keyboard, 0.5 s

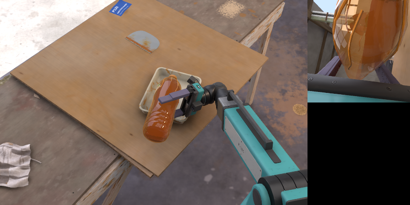R 42 1164 915, -85 -19 -49, -17 98 -10, 88. Camera 1343, 1 77 63, 100 -2 0

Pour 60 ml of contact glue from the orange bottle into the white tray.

> x4
